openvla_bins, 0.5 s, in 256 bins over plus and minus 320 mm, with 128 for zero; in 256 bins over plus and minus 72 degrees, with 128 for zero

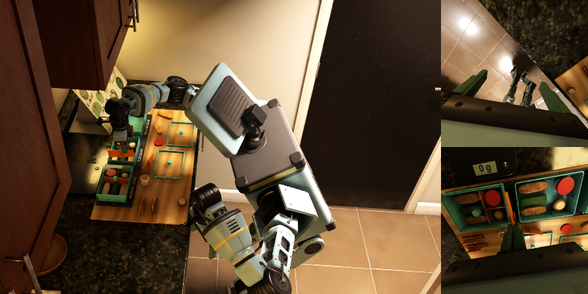R -386 10 1898, 0 74 67, -4 -67 74, 2. L -56 300 1503, -6 74 67, -50 -61 61, 110. Base. Camera 1446, 6 -74 -67

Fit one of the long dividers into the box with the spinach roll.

126 107 163 128 134 131 0 128 128 128 128 128 128 255 128 128 128
